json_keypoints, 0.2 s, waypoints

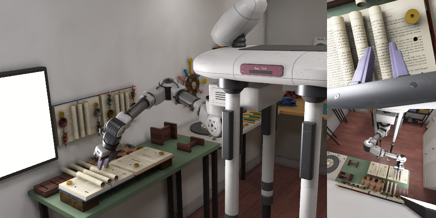R 686 269 118, 49 0 -87, -1 -100 0, 25. Base. Camera -456 1153 723, 64 -73 -25, -76 -65 -5
{"arm": {"points": [627.1, 269.2, 222.8, 686.6, 291.3, 118.4, 686.3, 246.0, 118.5]}, "base": [0.0, 0.0, 0.000]}

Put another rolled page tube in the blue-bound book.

{"arm": {"points": [628.3, 269.6, 221.9, 688.5, 291.7, 118.0, 688.2, 246.5, 118.0]}, "base": [-0.2, 0.0, 0.000]}
